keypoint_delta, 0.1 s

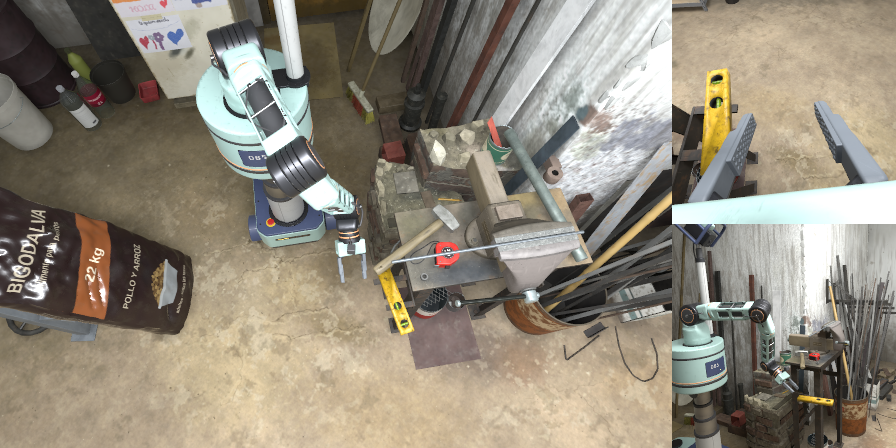R 25 1229 349, 9 57 -81, -97 -14 -21, 62. Camera 2013, -2 92 40, 100 3 0

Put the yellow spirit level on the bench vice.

R544537506517502513519508501
